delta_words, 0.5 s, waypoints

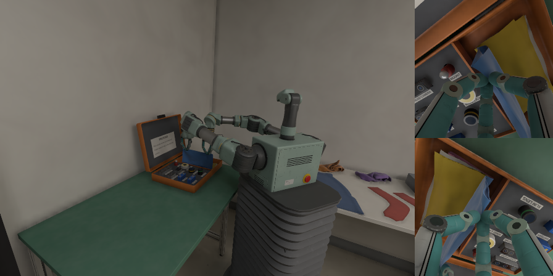R 20 470 1233, -6 100 3, -47 0 -88, 0, tips 0 -14 145, 6 0 147, -4 1 147. L -139 478 1321, -9 99 6, 47 -1 88, 2, tips 0 16 144, 4 1 147, -6 1 147. Base. Camera 622, 1 28 96, 100 -4 0

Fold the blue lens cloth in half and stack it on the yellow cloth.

R left 1 up 4 near 1 tipaway 0 open 10t500511495i478490485m520490486 L up 2 open 12t500490495i479509484m522508485 B500500500
